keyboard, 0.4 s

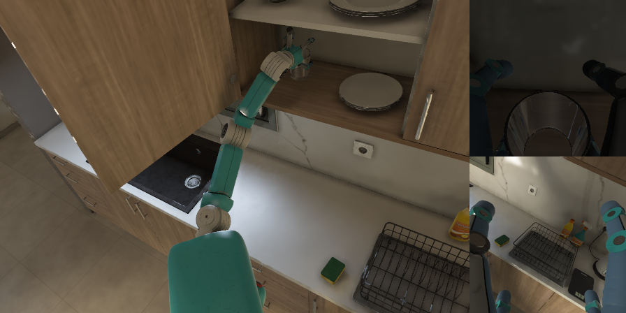R 268 776 98, 24 30 92, 83 43 -36, 126, tips 0 -73 123, 72 0 123, 0 72 123, -72 0 123. L 139 639 1142, 48 26 84, 71 -68 -20, 98, tips 0 53 123, 53 0 123, 0 -58 122, -58 0 123. Camera 2327, -11 70 71, 99 15 0

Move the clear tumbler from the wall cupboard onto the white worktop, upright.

L> a7 r4 s85 e10 x15 middle 0 4 0 ring 4 0 -1
